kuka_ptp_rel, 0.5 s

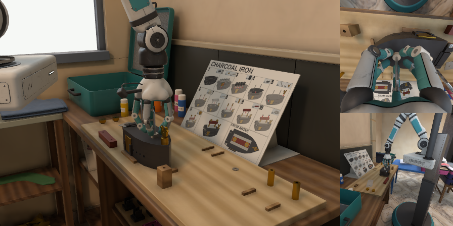R joints -17 28 128 1 24 -48, 441 121 123, 0 0 -100, 42 91 0, 34, tips 0 -25 147, 24 -8 146, 15 20 147, -14 20 147, -23 -7 147. Torso joints 768. Base. Camera 398 -746 428, 10 95 -29, 99 -10 -1

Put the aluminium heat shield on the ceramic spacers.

PTP_REL {A1 0.13, A2 -11.42, A3 0.54, A4 -0.24, A5 10.92, A6 0.14}
GRIP(34.5)
